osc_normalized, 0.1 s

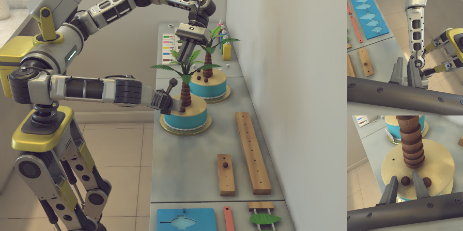R 437 207 104, 20 79 -58, 97 -25 -1, 32. L 483 70 378, -32 -63 -71, -88 47 -2, 11. Base. Camera 629 -1264 1001, -11 84 -54, 99 13 -1

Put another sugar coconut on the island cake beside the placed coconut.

[0.000, 0.000, 0.000, 0.000, 0.000, 0.000, 0.42, 0.000, 0.000, 0.000, 0.000, 0.000, 0.000, 0.80, 0.000, 0.000, 0.000]
